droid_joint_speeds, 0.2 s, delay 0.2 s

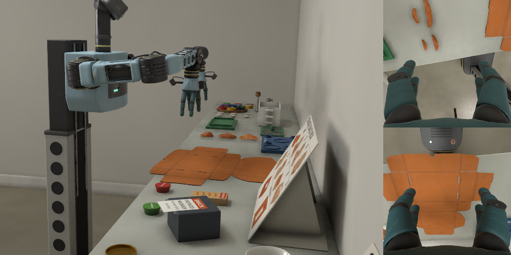R joints 96 7 -84 90 96 -96 -6, 407 58 202, 0 0 -100, 0 100 0, 112, tips 19 -66 131, 19 66 131, -19 66 131, -19 -66 131. L joints -50 79 66 116 92 -107 101, 347 447 198, 0 -3 -100, -11 -99 3, 112, tips 19 66 131, 19 -66 131, -19 -66 131, -19 66 131. Torso joints 667. Base. Camera 856 -1765 502, -23 95 -19, 97 24 2

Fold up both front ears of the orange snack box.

[0.00, 0.00, 0.00, 0.00, 0.00, 0.00, 0.00, 0.00, 0.000, 0.000, 0.000, 0.000, 0.000, 0.000, 0.000, 0.000, 0.000, 0.000, 0.000, 0.000, 0.70, 0.05, -0.81, -0.07, 0.18, 0.17, -1.03, 0.00, 0.000, 0.000, 0.000, 0.000, 0.000, 0.000, 0.000, 0.000, 0.000, 0.000, 0.000, 0.000, -0.001, 0.000, 0.000, 0.00]
